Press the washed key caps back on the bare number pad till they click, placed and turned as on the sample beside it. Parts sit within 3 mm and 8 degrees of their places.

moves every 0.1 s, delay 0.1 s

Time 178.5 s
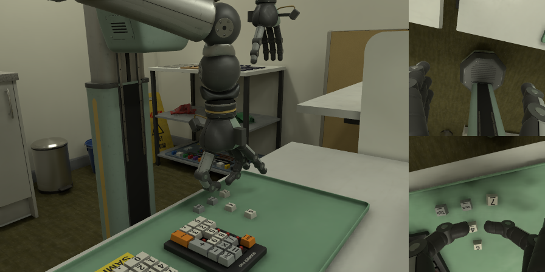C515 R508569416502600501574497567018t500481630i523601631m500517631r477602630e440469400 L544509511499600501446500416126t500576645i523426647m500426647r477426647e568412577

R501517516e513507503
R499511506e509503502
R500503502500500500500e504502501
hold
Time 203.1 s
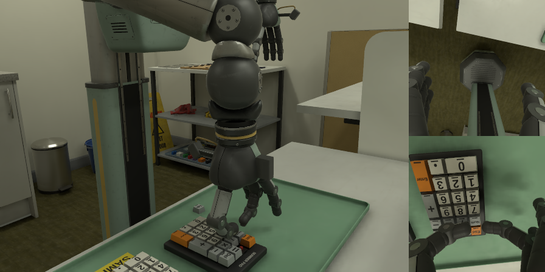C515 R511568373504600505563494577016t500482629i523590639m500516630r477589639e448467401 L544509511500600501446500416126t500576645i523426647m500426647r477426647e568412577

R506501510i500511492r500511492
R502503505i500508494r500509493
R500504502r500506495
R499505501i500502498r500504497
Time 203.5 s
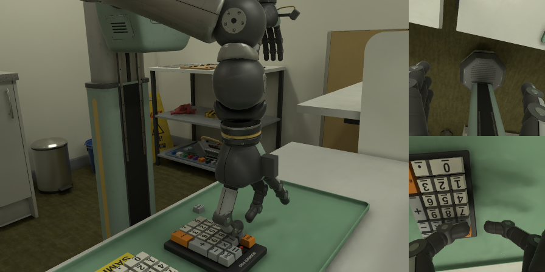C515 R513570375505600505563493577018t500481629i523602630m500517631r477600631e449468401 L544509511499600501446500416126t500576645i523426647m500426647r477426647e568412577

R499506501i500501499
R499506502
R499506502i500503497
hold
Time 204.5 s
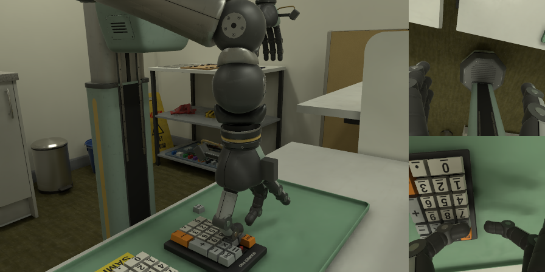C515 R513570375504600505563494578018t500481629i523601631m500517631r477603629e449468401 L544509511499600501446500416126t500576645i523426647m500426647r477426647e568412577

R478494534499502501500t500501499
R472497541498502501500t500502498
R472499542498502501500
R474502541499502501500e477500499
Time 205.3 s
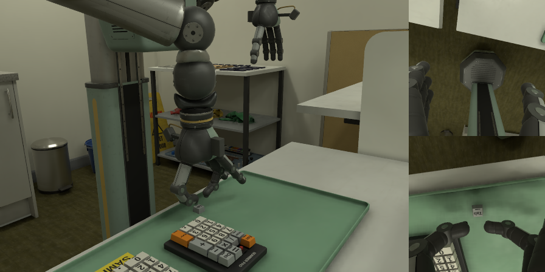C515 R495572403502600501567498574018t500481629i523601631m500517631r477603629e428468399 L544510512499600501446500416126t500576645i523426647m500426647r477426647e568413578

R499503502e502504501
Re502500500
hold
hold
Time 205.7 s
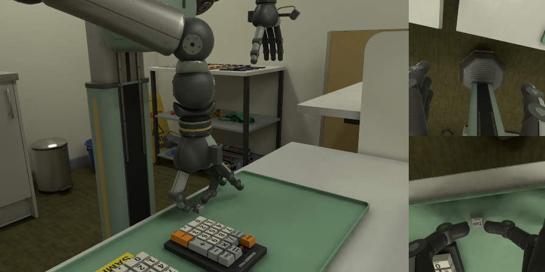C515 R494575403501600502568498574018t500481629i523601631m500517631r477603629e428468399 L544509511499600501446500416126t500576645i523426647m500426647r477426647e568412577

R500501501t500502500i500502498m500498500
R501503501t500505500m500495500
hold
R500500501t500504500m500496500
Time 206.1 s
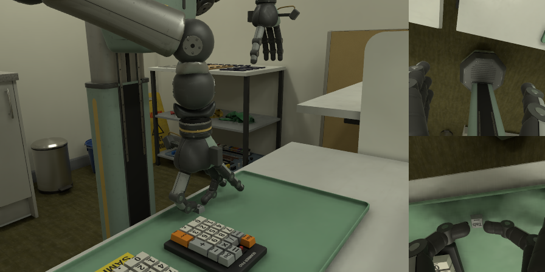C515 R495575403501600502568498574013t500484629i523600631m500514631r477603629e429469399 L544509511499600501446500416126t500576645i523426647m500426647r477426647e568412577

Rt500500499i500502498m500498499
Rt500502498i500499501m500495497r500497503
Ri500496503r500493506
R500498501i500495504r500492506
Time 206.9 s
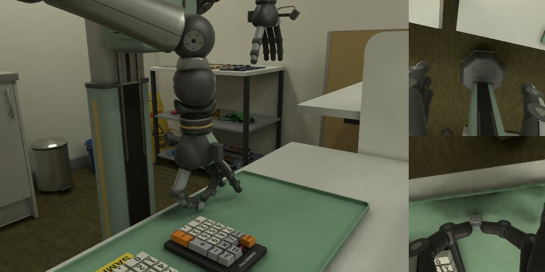C515 R495571403501600502568498574010t500485629i523593638m500512630r477592638e428467399 L544509511499600501446500416126t500576645i523426647m500426647r477426647e568412577

R515487466500498500500t500504498r500494503
R518495460500498500500i500499501r500494504
R519498457499498500500i500496502
R519498457499498500500
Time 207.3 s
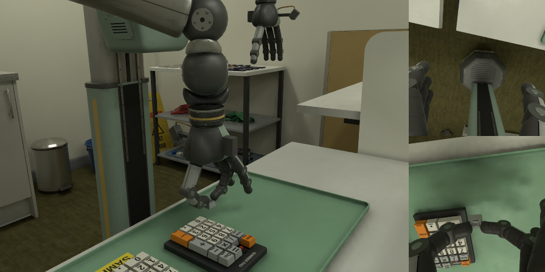C515 R502567387502600502566497575010t500485629i523591639m500512631r477585642e436466399 L544509511499600501446500416126t500576645i523426647m500426647r477426647e568412577

R518498459499498500500i500499501r500499500
R515499465i500497502e536501505
R512501472499499500500e532501507
R509501480i500500499r500499500
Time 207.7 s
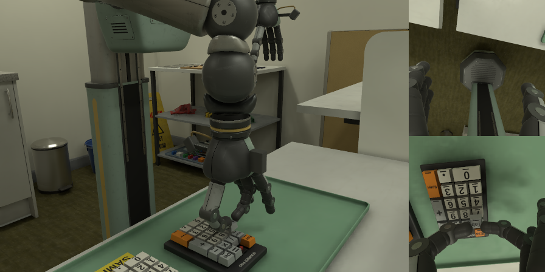C515 R509567371501600502564498577010t500485629i523588641m500512631r477583643e447466401 L544509511500600501446500416126t500576645i523426647m500426647r477426647e568412578

R504501490i500501499
Ri500499500
R499499501i500496502
hold
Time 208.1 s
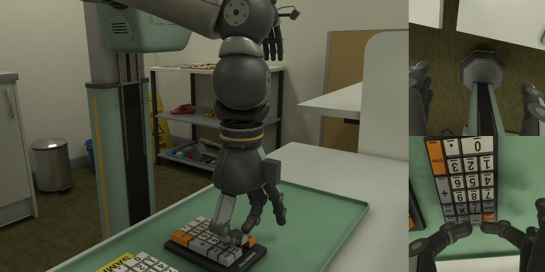C515 R511568365501600502564498577010t500485629i523586641m500512631r477582643e453467402 L544509511499600501446500416126t500576645i523426647m500426647r477426647e568412578

hold
R501500501
R501502501500499500500
R500504501
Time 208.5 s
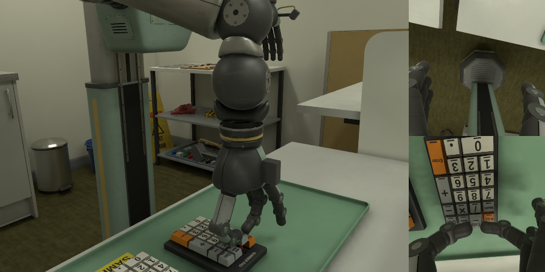C515 R511568365501600501563498577010t500485629i523583643m500512631r477582643e454467402 L544509511499600501446500416126t500576645i523426647m500426647r477426647e568412578

R499504501
R499502501
R500501501
R500500502
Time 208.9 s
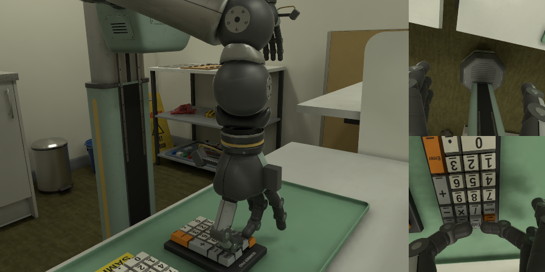C515 R511570365501600502563498578010t500485629i523583643m500512631r477582643e455468403 L544509511499600501446500416126t500576645i523426647m500426647r477426647e568412578

hold
hold
Rt500503498m500496498
R499499501501500499500t500501499m500499499
R499498501t500499500m500501500
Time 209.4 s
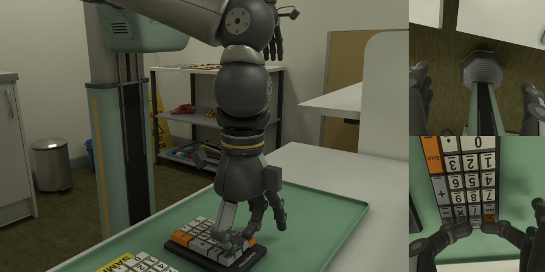C515 R512570365501600502563498578010t500485629i523583643m500512631r477582643e455469403 L544509511499600501446500416126t500576645i523426647m500426647r477426647e568412578

R499497501
R499494502501500499500t500498500m500501500
R500493503503501497500t500496500i500509495m500504500r500509495
R504495508t500497500i500513492r500512493
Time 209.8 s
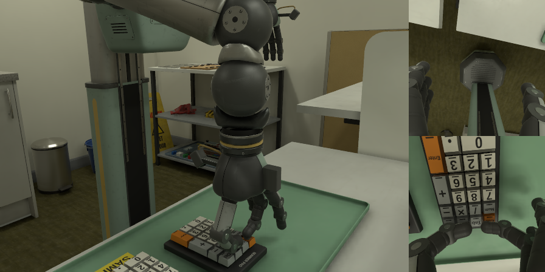C515 R511570365503600503563496578011t500484629i523583643m500513631r477582643e454468402 L544509511499600501446500416126t500576645i523426647m500426647r477426647e568412578

R507498513i500513491r500513492
R506500511i500511491r500511493
R502503505i500508494r500509494
R500505502r500506495
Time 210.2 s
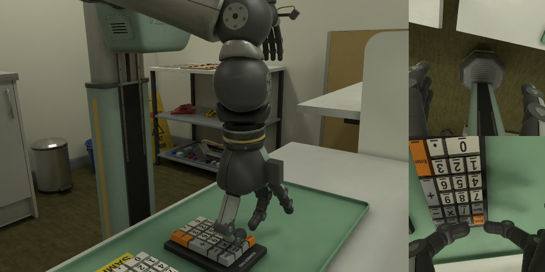C515 R514569368505600505563493577017t500482629i523596634m500516631r477596635e453468402 L544509511499600501446500416126t500576645i523426647m500426647r477426647e568412578

R499505501i500503498r500503497
R499505501r500503497
R499506502
Rt500499502
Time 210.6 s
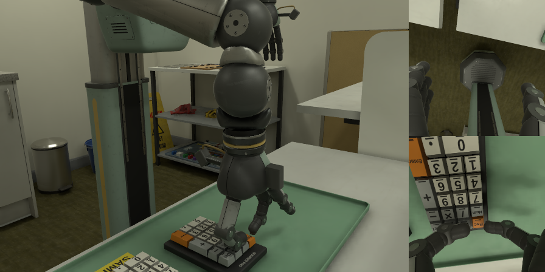C515 R514571368505600505564493577017t500482627i523602629m500517631r477599632e454469402 L543509512500600501446500416126t500576645i523426647m500426647r477426647e568412577

hold
Rt500498503
Rt500498504
Rt500495504m500502500
R500495503t500491505m500506500
R499485502t500485506m500509500
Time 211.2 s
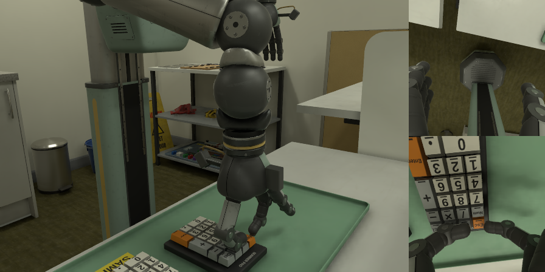C515 R514571368505600505564494577018t500482627i523602629m500518631r477600632e454469402 L544509512499600501446500416126t500576645i523426647m500426647r477426647e568412577

R498472501500500500500t500482503m500511500
R497461502499500501500t500488500m500512501r500504496
R494458503498500501500t500491503m500512506e492473496
R492459504498500501500t500492508m500512510e491467497
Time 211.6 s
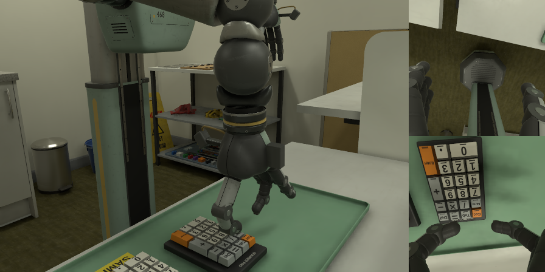C515 R513558368504600504563495577047t500466631i523602629m500530631r477600632e449461401 L544509511499600501446500416126t500576645i523426647m500426647r477426647e568412578

R489460503499500502500t500492512m500510513e491470498
R486460503499500502500t500491510m500511510e491470500
R483460503499500502500t500490506m500510506e484472500
R481460504499500501500t500489502m500510502e484473501
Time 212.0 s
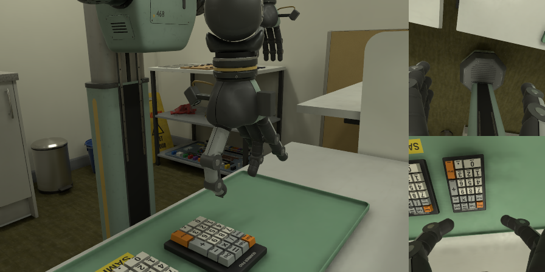C515 R508541369502600501563498577073t500455643i523602629m500546645r477600632e442447400 L544509511499600501446500416126t500576645i523426647m500426647r477426647e568412577

R483469504499500501500t500489501m500510501
R487479503499500501500t500488500m500511500
R494489502t500488500m500512500
R498496502500500501500t500489500m500512500
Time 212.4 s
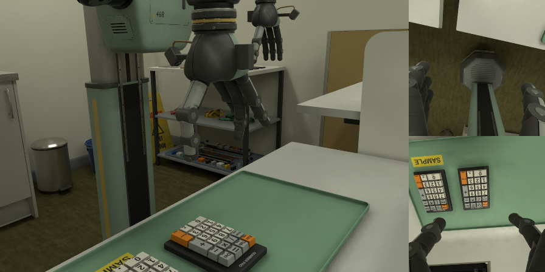C515 R502530370501600500564499577096t500443645i523602629m500556647r477600632e436442400 L543509512499600501446500416126t500576645i523426647m500426647r477426647e568412578

Rt500489500m500511500
Rt500491501m500510500
hold
Rt500495500
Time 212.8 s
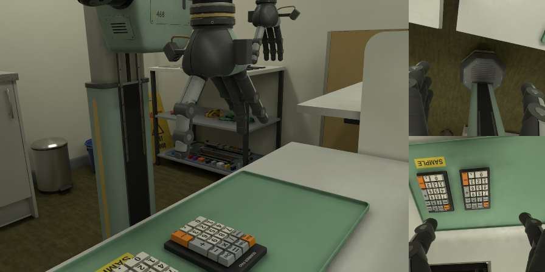C515 R501530370500600500564500577124t500430646i523602629m500572647r477600632e436442400 L544509511499600501446500416126t500576645i523426647m500426647r477426647e568412578

Rt500497499
R500499501
hold
hold
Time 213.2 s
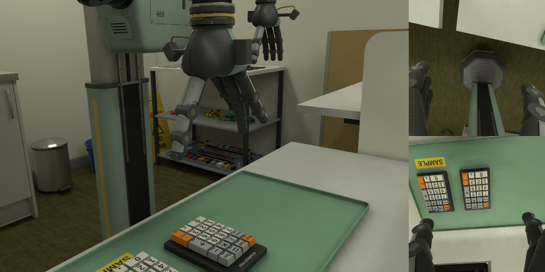C515 R501530370500600500564500577126t500425645i523602629m500574647r477600632e436442400 L544509511499600501446500416126t500576645i523426647m500426647r477426647e568412578

hold
hold
hold
hold
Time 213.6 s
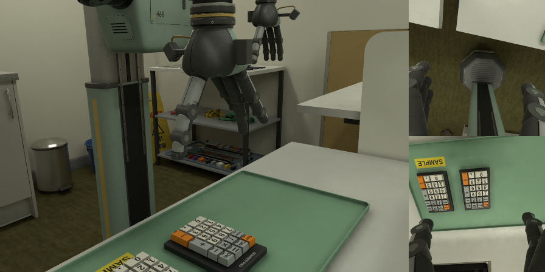C515 R501530370500600500564500577126t500425645i523602629m500574647r477600632e436442400 L544509511499600501446500416126t500576645i523426647m500426647r477426647e568412578

hold
hold
hold
hold
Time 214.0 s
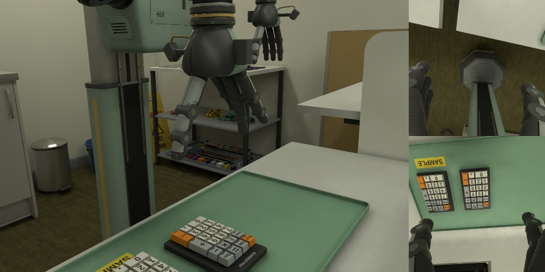C515 R501530370500600500564500577126t500425645i523602629m500574647r477600632e436442400 L544509511499600501446500416126t500576645i523426647m500426647r477426647e568412578

done
